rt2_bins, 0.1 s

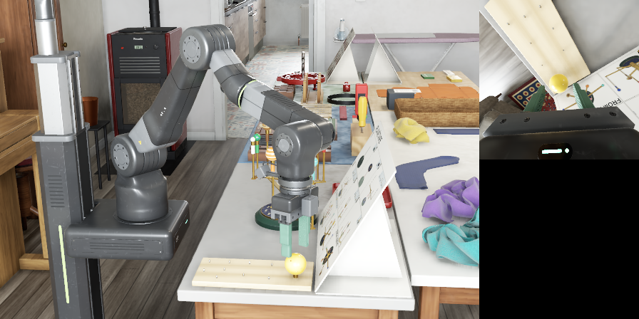R 510 -447 864, -1 0 -100, 50 87 0, 56. Camera 566 -1750 1435, -12 95 -28, 99 12 -2

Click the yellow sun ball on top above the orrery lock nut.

0 128 128 123 128 128 128 126
